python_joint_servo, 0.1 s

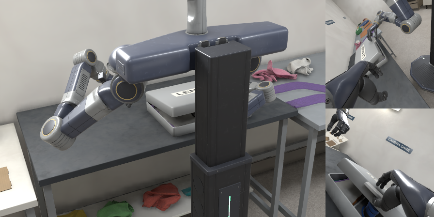R joints 88 -20 -12 124 77 -104 -79, 328 -263 141, 60 27 -76, 69 31 66, 32, tips 15 23 125, 24 70 125, 6 70 125, -10 40 66, -21 39 59. L joints 58 56 -65 111 92 -96 -43, 367 148 192, 0 -1 -100, 1 100 -1, 45, tips 15 -17 124, 24 -77 126, 6 -77 125, -10 -41 66, -22 -39 59. Torso joints 637. Base. Camera -1056 629 924, 81 -38 -45, -44 -90 -3
right.servo_j([1.533, -0.355, -0.208, 2.160, 1.338, -1.817, -1.370])
right.gripper.move(0.032)
right.move_thumb(0.015, 0.023, 0.125)
right.move_index(0.024, 0.070, 0.125)
right.move_middle(0.006, 0.070, 0.125)
right.move_ring(-0.010, 0.040, 0.066)
right.move_little(-0.021, 0.039, 0.059)
left.servo_j([1.017, 0.981, -1.136, 1.941, 1.603, -1.681, -0.757])
left.gripper.move(0.045)
left.move_thumb(0.015, -0.017, 0.124)
left.move_index(0.024, -0.077, 0.126)
left.move_middle(0.006, -0.077, 0.125)
left.move_ring(-0.010, -0.041, 0.066)
left.move_little(-0.022, -0.039, 0.059)
torso.move(0.637)
base.move(0.000, 0.000, 0.000)

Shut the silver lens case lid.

right.servo_j([1.475, -0.361, -0.147, 2.109, 1.359, -1.811, -1.428])
right.gripper.move(0.033)
right.move_thumb(0.014, 0.023, 0.124)
right.move_ring(-0.010, 0.040, 0.067)
left.move_index(0.024, -0.076, 0.126)
left.move_little(-0.021, -0.039, 0.059)
